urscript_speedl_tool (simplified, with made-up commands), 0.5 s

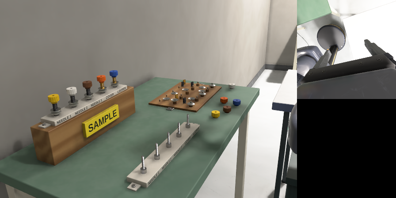R 610 162 1162, 0 100 0, 49 0 87, 110. Base. Camera 410, -2 35 94, 100 5 0

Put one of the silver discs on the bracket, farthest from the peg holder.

speedl(in_tool([0.191, -0.114, 0.038, -0.01, 0.00, -0.11]), a=5)
rq_move(113)
set_base([0.000, 0.000, 0.000])
